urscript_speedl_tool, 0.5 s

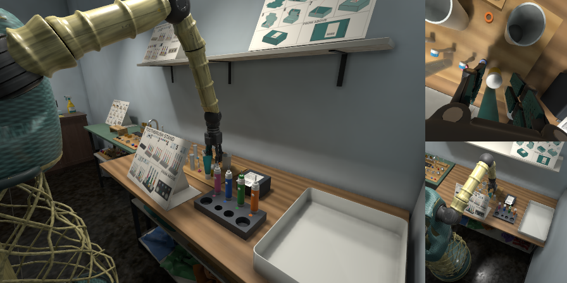R -3 431 986, 0 100 1, 81 0 -59, 50. Base. Camera 1335, -1 32 95, 100 2 0

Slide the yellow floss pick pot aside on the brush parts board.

speedl(in_tool([0.002, -0.001, 0.060, 0.00, 0.00, 0.00]), a=5)
rq_move(141)
set_base([0.000, 0.000, 0.000])
